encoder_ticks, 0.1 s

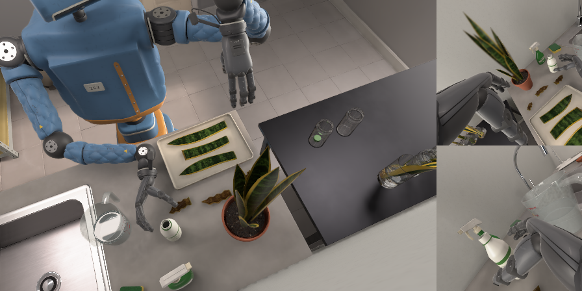R joints 61 -4 -82 73 -24 -80 172, 643 94 259, 83 52 -21, 53 -85 0, 87, tips 17 -5 124, 28 98 124, 6 99 125, -17 99 121. L joints 97 67 -39 110 84 -112 36, 424 384 542, 0 0 -100, -100 0 0, 96, tips 17 13 122, 29 -106 123, 6 -107 125, -18 -107 121. Torso joints 394. Camera 893 224 1134, -45 11 -89, 27 96 -1
2747,2007,1112,2877,1773,1136,4008,87,17,-5,124,28,98,124,6,99,125,-17,99,121,3149,2807,1605,3300,3002,772,2461,96,17,13,122,29,-106,123,6,-107,125,-18,-107,121,394

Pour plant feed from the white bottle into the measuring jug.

2748,2005,1111,2849,1773,1176,4015,77,17,4,125,28,92,125,6,96,125,-17,94,121,3149,2807,1605,3300,3002,773,2461,96,17,13,122,29,-106,123,6,-107,125,-18,-107,121,394
